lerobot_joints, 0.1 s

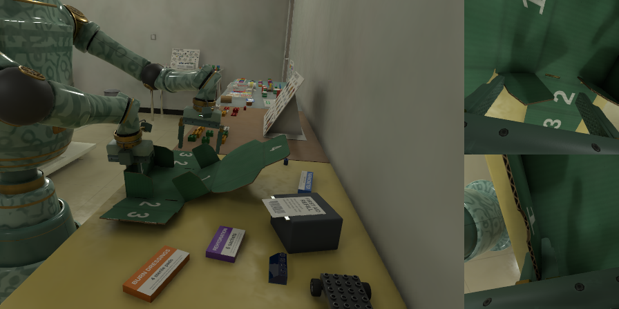R joints 73 25 -100 106 85 -83 19, 386 -45 796, 4 13 -99, 100 1 4, 3. L joints 64 15 -58 72 101 -127 4, 532 113 860, -9 0 -100, -99 -6 9, 106. Torso joints 325. Base. Camera 717 -823 1176, -8 94 -33, 99 10 5
{"right_j1.pos": 72.9, "right_j2.pos": 25.1, "right_j3.pos": -99.9, "right_j4.pos": 105.9, "right_j5.pos": 84.5, "right_j6.pos": -82.9, "right_j7.pos": 19.1, "right_grip.pos": 3, "left_j1.pos": 63.8, "left_j2.pos": 15.0, "left_j3.pos": -58.1, "left_j4.pos": 71.6, "left_j5.pos": 101.0, "left_j6.pos": -126.9, "left_j7.pos": 3.7, "left_grip.pos": 97, "t1.pos": 324.7, "forward.pos": 0.0, "left.pos": 0.0, "turn_left.pos": 0.0}

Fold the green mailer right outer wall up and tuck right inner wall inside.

{"right_j1.pos": 72.1, "right_j2.pos": 24.9, "right_j3.pos": -100.1, "right_j4.pos": 104.7, "right_j5.pos": 84.0, "right_j6.pos": -82.2, "right_j7.pos": 18.3, "right_grip.pos": 1, "left_j1.pos": 63.4, "left_j2.pos": 17.4, "left_j3.pos": -59.6, "left_j4.pos": 77.9, "left_j5.pos": 104.3, "left_j6.pos": -128.6, "left_j7.pos": 10.0, "left_grip.pos": 96, "t1.pos": 323.9, "forward.pos": -0.1, "left.pos": 0.2, "turn_left.pos": 0.0}
